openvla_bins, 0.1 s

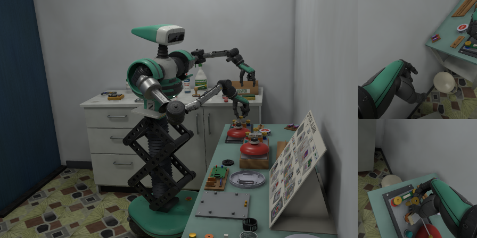R 345 -18 2047, 6 96 28, 93 -16 34, 18, tips 14 31 124, 24 64 125, 7 64 125, -10 40 64, -21 39 58. L 433 -216 2292, 8 96 28, -83 -9 55, 41, tips 15 -9 125, 15 -85 126, 6 -43 74, -10 -40 66, -21 -39 59. Base. Camera 648, -7 -96 -28

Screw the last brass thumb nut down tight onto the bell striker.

128 127 128 131 170 140 8 128 128 128 128 127 128 127 128 128 128 128 127 128 129 127 128 128 128 128 128 128 107 128 128 128 128 128 128 128 128 128 128 128 128 128 128 128 128 128 128
